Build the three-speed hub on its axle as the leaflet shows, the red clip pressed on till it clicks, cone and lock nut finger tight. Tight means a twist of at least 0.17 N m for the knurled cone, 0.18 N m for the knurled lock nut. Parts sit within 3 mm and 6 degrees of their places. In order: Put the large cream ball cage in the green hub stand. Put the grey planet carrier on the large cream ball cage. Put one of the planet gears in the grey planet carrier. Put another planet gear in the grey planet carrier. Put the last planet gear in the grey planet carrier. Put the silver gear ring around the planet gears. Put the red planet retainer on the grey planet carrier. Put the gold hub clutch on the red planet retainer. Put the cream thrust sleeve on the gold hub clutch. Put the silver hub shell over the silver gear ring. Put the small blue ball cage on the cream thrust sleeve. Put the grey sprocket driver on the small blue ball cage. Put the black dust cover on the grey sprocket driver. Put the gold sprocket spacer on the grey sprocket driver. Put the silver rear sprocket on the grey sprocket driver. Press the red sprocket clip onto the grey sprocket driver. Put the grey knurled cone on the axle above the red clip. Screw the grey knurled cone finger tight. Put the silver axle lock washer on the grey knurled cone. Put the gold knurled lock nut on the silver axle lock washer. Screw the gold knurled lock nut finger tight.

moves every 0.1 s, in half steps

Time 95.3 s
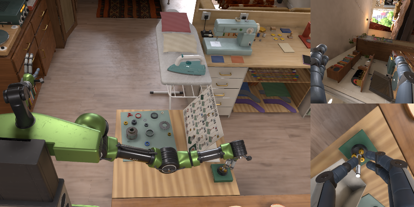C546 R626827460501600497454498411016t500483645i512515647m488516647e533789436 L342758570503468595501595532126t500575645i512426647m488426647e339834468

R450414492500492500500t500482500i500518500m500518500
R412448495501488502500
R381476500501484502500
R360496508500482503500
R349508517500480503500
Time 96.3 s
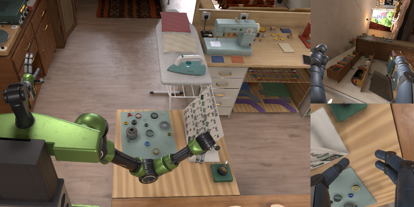C546 R580822467502600498473499404049t500466645i512532647m488532647e510818438 L342758571503468595501595532126t500575645i512426647m488426647e339834468

R359524561501484504500
R362524569500484503500
R367526575500482503500
R370528583501480502500
R375528586501478502500
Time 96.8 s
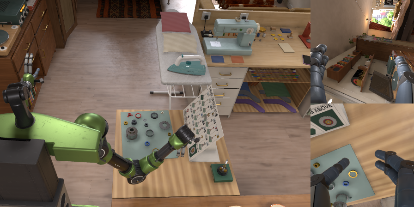C546 R555827481501600498484498401049t500466645i512532647m488532647e494829442 L342758571503468595501595532126t500575645i512426647m488426647e339834468

R380530593501476502500
R385530597501474502500
R391532602502474503500
R397532607502472503500
R404534612501472502500
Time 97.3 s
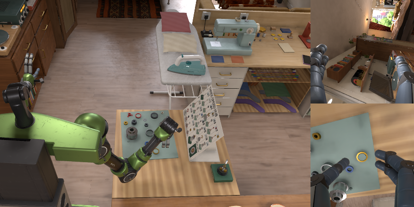C546 R534833500500600499501499400049t500466645i512532647m488532647e481834447 L342758571503468595501595532126t500575645i512426647m488426647e339834468

R409538616503472500500
R414542620503474500500
R422546621503474500500
R432552621503476500500
R442560617503476500500
